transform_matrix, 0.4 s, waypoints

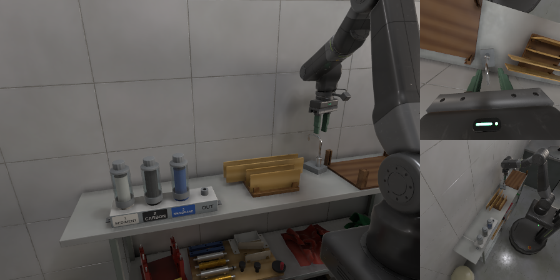R 566 -121 184, -1 1 -100, -33 94 1, 36. Base. Camera -279 491 500, 92 -18 -34, -20 -98 -3
matrix: -0.945 -0.327 -0.007 0.566 -0.328 0.945 0.012 -0.121 0.002 0.014 -1.000 0.184; gripper: 0.036
base: 0.000 0.000 0.000

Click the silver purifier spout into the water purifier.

matrix: -0.942 -0.335 -0.003 0.567 -0.335 0.942 0.006 -0.131 0.001 0.007 -1.000 0.177
